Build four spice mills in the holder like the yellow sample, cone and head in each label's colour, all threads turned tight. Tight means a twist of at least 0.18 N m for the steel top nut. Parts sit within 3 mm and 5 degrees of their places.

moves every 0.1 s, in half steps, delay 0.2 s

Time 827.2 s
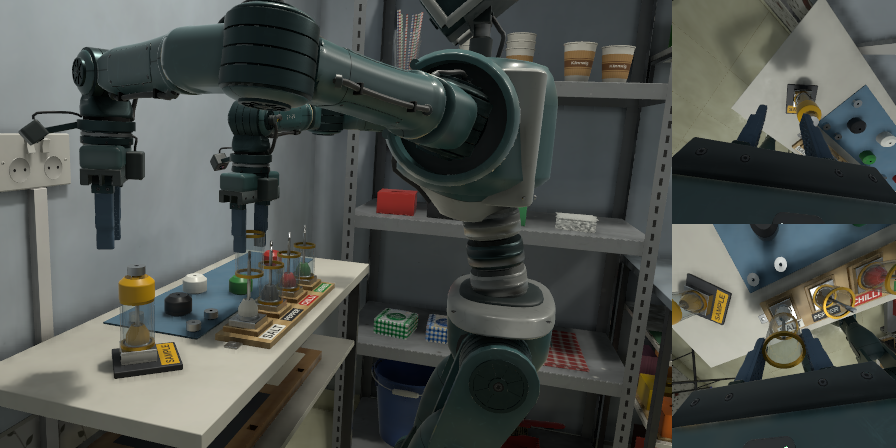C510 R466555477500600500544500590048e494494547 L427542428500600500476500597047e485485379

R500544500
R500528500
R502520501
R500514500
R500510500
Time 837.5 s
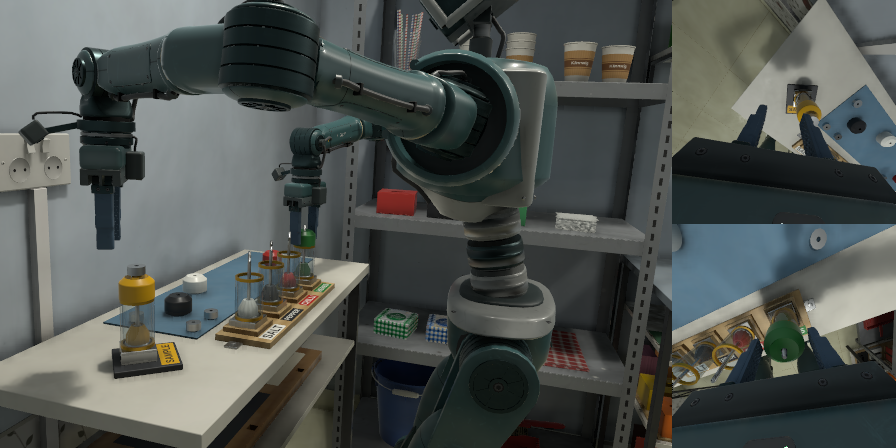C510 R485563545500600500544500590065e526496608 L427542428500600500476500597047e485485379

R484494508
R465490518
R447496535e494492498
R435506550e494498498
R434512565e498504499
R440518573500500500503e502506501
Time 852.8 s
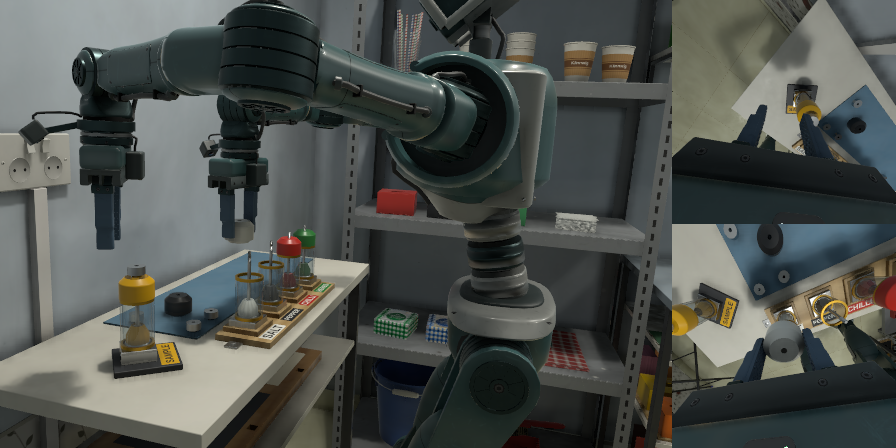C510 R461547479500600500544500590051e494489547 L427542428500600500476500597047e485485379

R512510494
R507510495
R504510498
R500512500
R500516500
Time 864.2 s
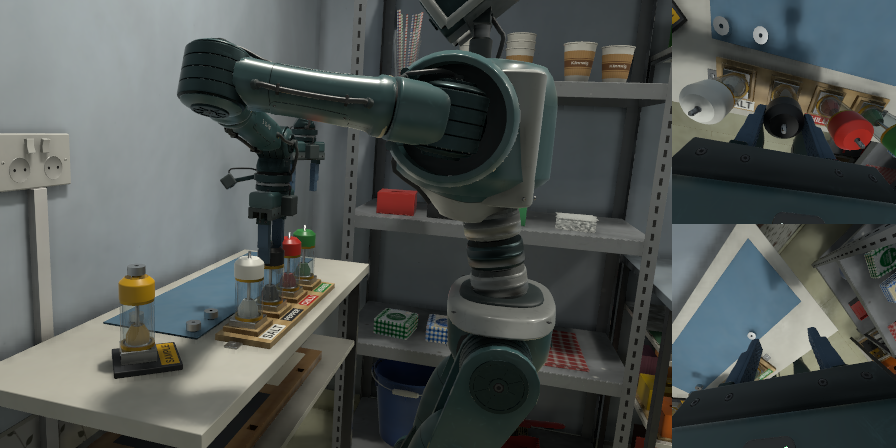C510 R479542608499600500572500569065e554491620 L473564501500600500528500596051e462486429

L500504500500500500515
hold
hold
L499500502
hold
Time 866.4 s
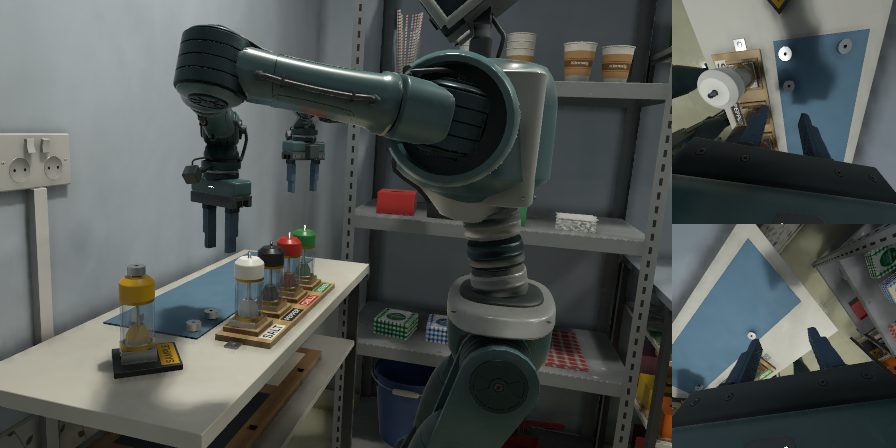C510 R479542608499600500572500569065e554491620 L450560493500600500414500552043e463484421

L490570497500418500500
L492574497500422503500
L497564498500442503500
L498546499500464500500
L499524502500484500500
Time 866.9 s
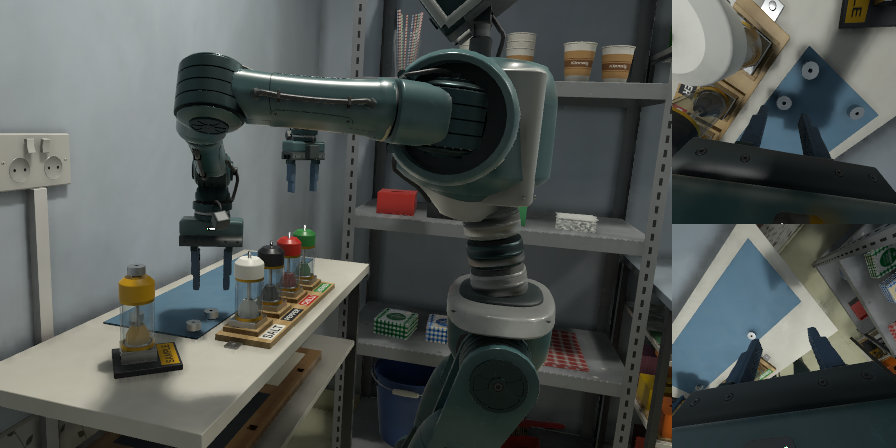C510 R479542608499600500572500569065e554491620 L447578492500600500402500479043e462492424

L500506500500496500500
hold
L500500500
L500502500
L502510501
L503520500500502500500
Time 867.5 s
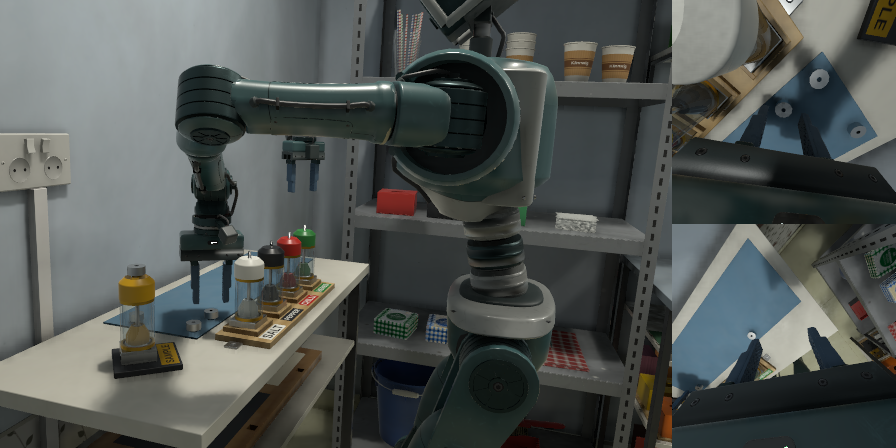C510 R479542608499600500572500569065e554491620 L447583492500600500405500468043e461495426

L501528498
L500530500500502500500
L500522500
L500512500
L500506500
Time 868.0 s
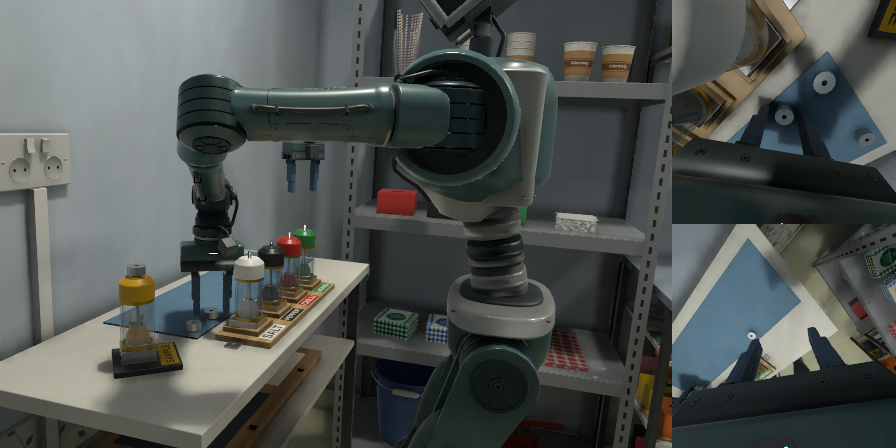C510 R479542608499600500572500569065e554491620 L447589492500600500405500469043e461498427

hold
hold
L500500500500500500460
L500500500500500500460
L500500500500500500460
hold
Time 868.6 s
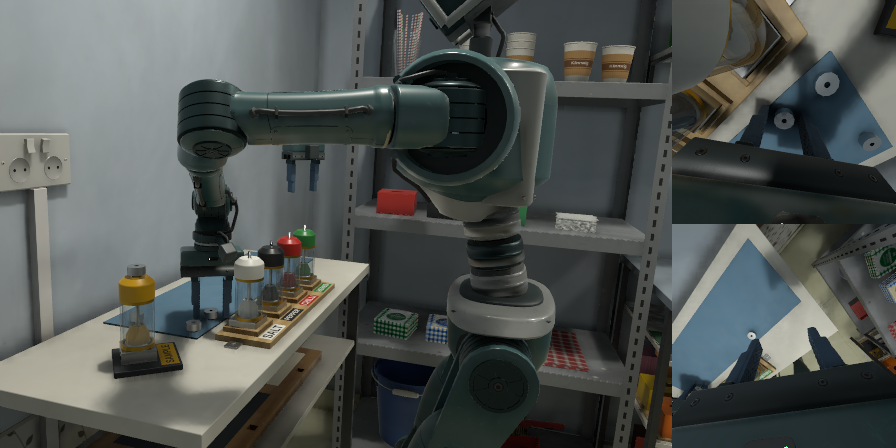C510 R479542608499600500572500569065e554491620 L447590492500600500405500469041e461499427

hold
hold
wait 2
L500476500
L502448501502498501500
L502420501500484500500e502452484
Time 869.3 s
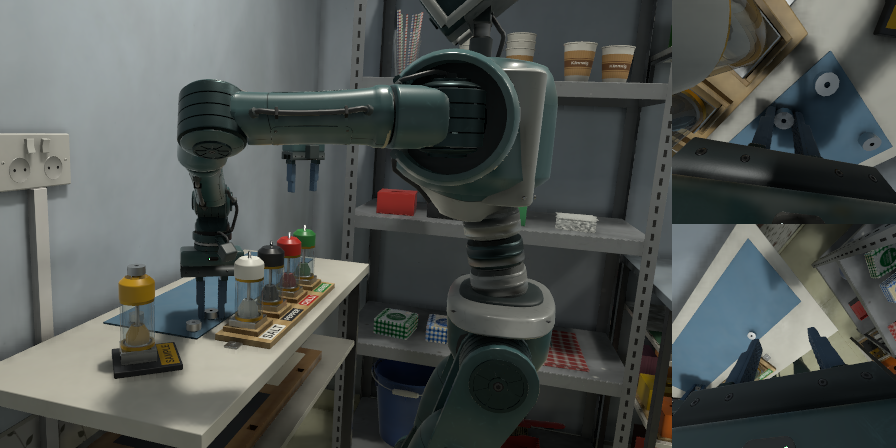C510 R479542608499600500572500569065e554491620 L447590492500600500405500469025e461499427

L504406501500466500500e504442485
L515410507500444500500
L524426509500424500500
L530442511501416498500
L534450514501412498500
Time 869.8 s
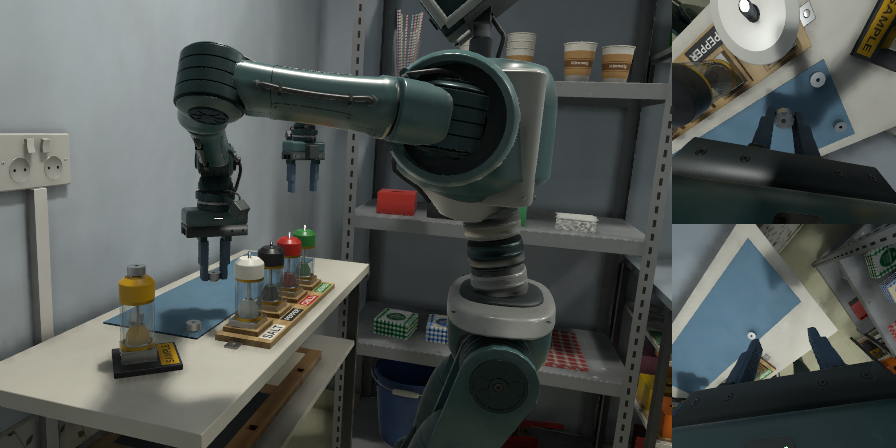C510 R479542608500600500572500569065e554491620 L449570493499600500416500446025e462487423

L537458514498412499500e505462509
L540462517500414500500
L545466517500414500500
L549470518501414498500
L555472521501414498500
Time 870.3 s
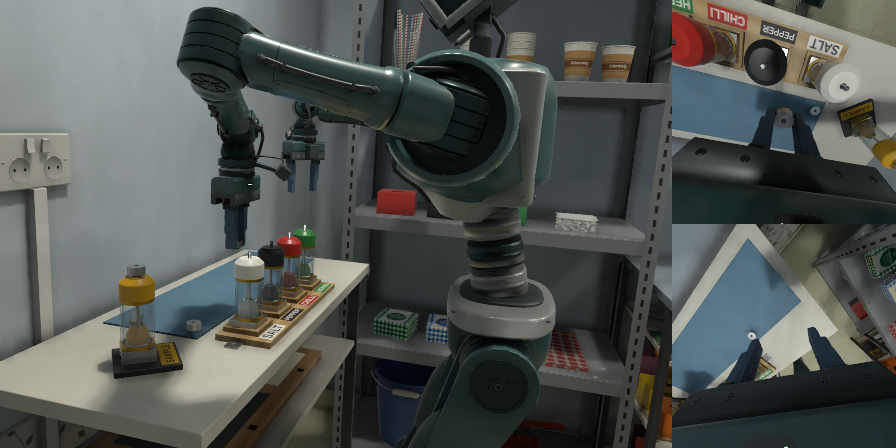C510 R479542608499600500572500569065e554491620 L459556496500600500482500402025e464478425

L558476523500418500500
L552490521500436500500
L540504517501458498500e504482524
L521506509501478498500e503490515
L506502502
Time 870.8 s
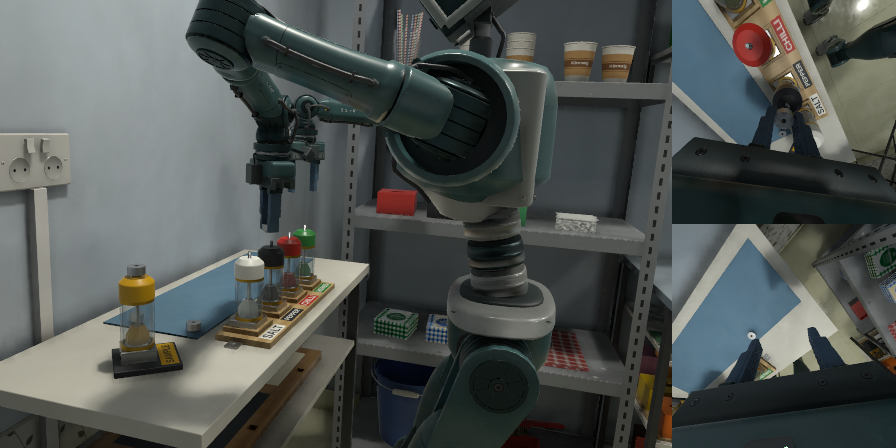C510 R479542608499600500572500569065e554491620 L473550502499600500554500416025e465471431

hold
hold
hold
L494502495
L487504490
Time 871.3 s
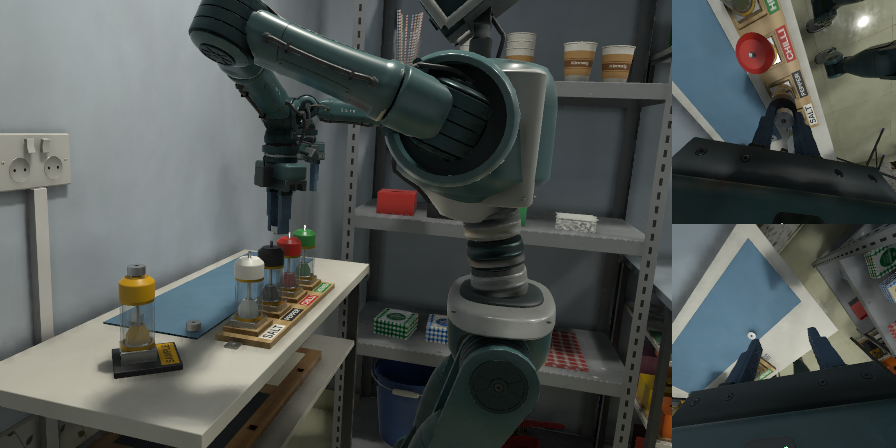C510 R479542608499600500572500569065e554491620 L476551503500600500562500421025e465469432

L486506489
L491508493
L495508496
L498508499
L500506500
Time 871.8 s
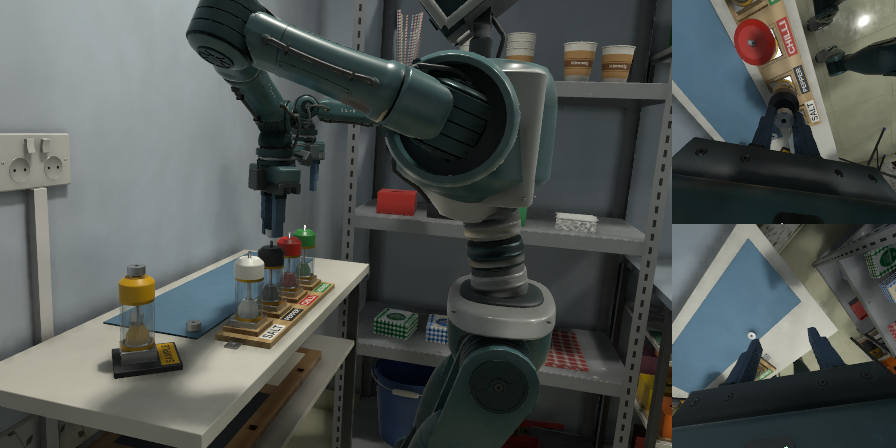C510 R479542608499600500572500569065e554491620 L474552501500600500561500421025e465470430

L500506500
L500508500
L500510500
L500510500
L500510500
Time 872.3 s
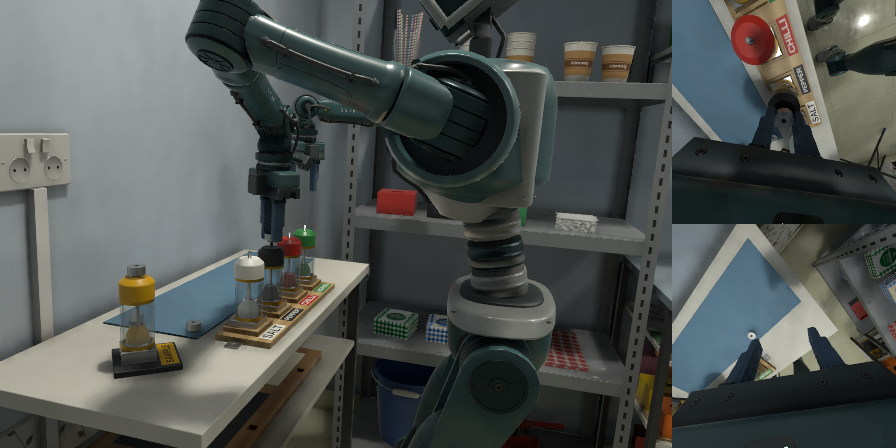C510 R479542608499600500572500569065e554491620 L473554501500600500562500421025e465472431

hold
hold
L500502500499538502500
L500502500499576502500
L500502500500596500500
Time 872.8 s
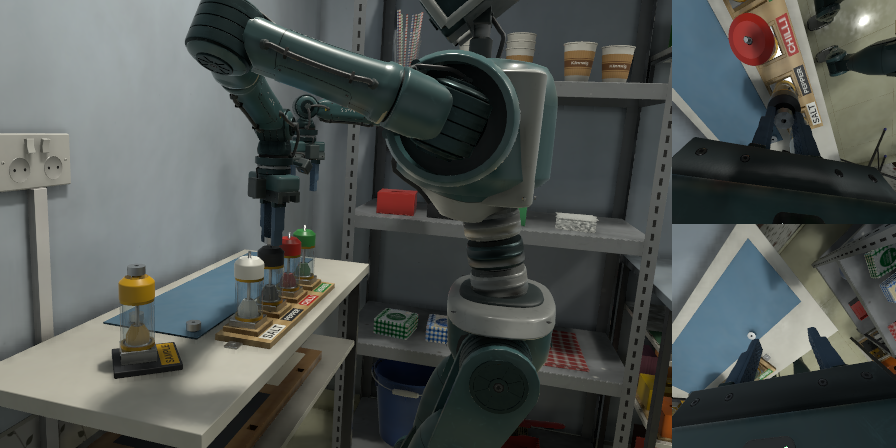C510 R479542608499600500572500569065e554491620 L473556501500600500558500419025e464472431

L500502500500606500500
L500502500500610500500e497512495
L500502500500610500500
L500502500500610500500
L500502500500608500500e498508499
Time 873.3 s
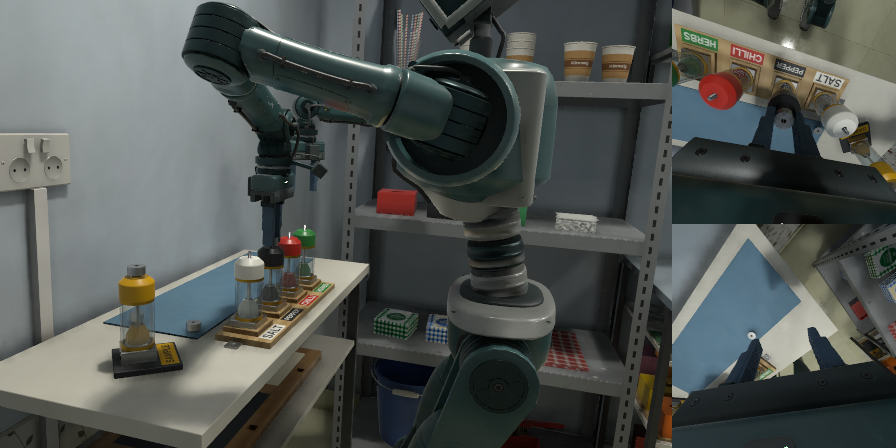C510 R479542608499600500572500569065e554491620 L473556501500600500467500406025e464476430

L500502500499610502500
L500502500499610502500
L500502500500610500500
L498502499500608500500
L500502500499610502500e499506502
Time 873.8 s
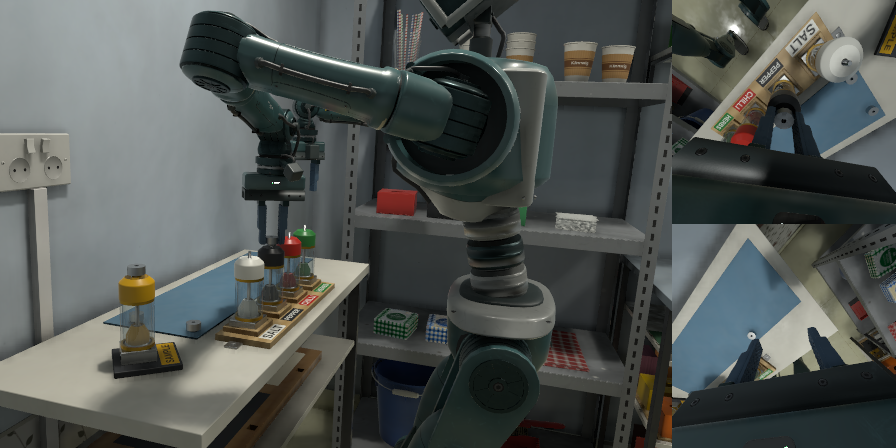C510 R479542608499600500572500569065e554491620 L473556501500600500402500481025e463478429

L499502502499610502500
L499502502499610502500
L498502499500608500500
L500502500500608500500e500504500
L500502500499610502500
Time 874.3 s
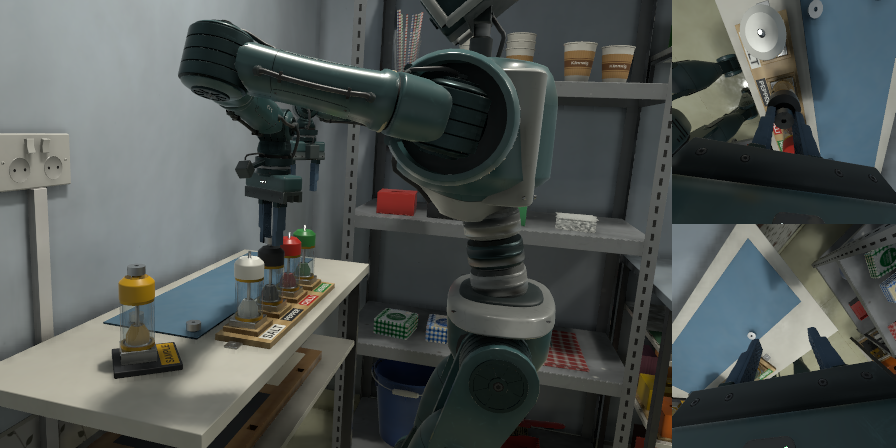C510 R479542608499600500572500569065e554491620 L473556501500600500434500575025e462481428

L500502500499610502500
L500502500500610500500
L500502500500610500500
L500502500499610502500e500500503
Re500496500 L500502500499610502500
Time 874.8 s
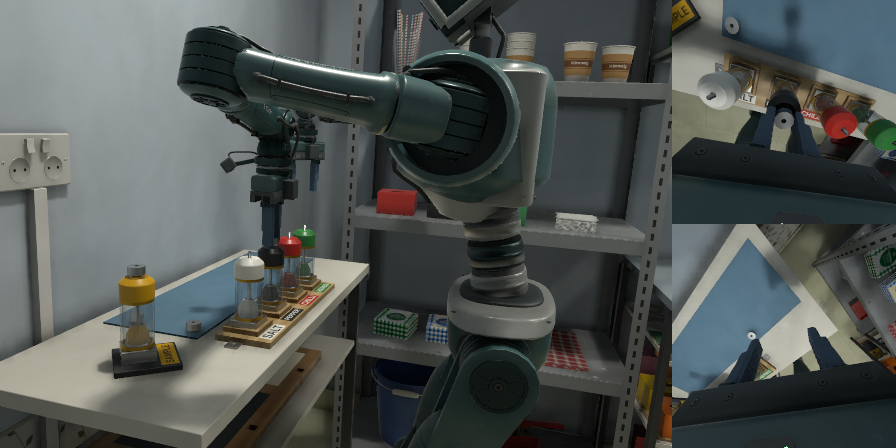C510 R479542608499600500572500569065e554491620 L473556501500600500532500595025e462483428

L500502500497608500500
L500502500497600500500
L500502500499586502500
L501502498500552500500
L500502500500518500500
